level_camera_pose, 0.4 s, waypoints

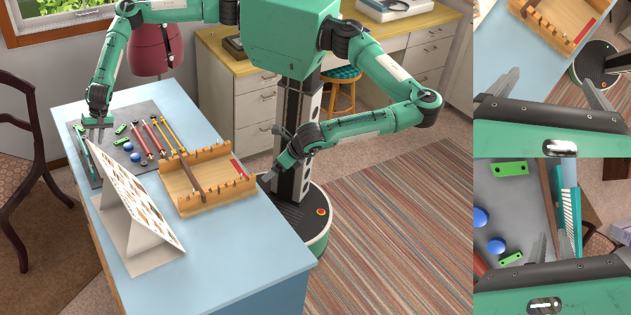R -545 1150 1442, -23 97 -12, -86 -26 -44, 22. L 130 1030 1154, -43 85 31, 57 -1 82, 110. Base. Camera 1267, 0 65 76, 100 0 0
R364787611477597488414474456022 L532757539457585531557499582110 B500500500

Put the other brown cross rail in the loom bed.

R360806608 L532757538
